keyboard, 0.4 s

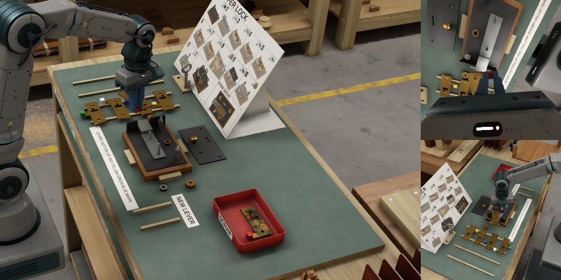R -136 1093 1546, -3 100 -4, -69 -5 -73, 11. Base. Camera 2104, 4 61 79, 100 -6 0

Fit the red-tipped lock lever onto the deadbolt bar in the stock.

> d24 f2 s82 i2 e17 l2 x11
